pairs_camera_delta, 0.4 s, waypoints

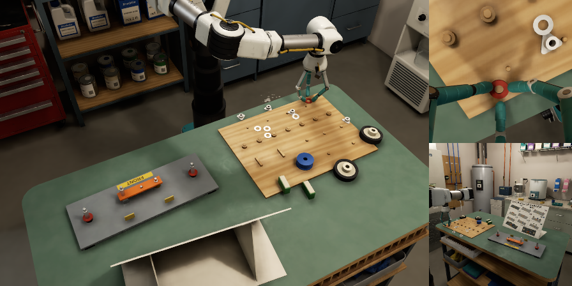R 362 -175 1579, 2 68 73, -85 -38 38, 24, tips 0 -19 199, 16 9 198, -16 9 198. Base. Camera 1066, -2 -68 -73

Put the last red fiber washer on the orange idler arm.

position x=+0 y=+4 z=+4 rotation rx=-0.1 ry=+0.0 rz=-0.1 grip=+3 thumb thumb_x=+0 thumb_y=-1 thumb_z=+1 index index_x=+2 index_y=+1 index_z=+1 middle middle_x=-1 middle_y=+1 middle_z=+1 | base forward=+0 left=+0 turn_left=+0.0
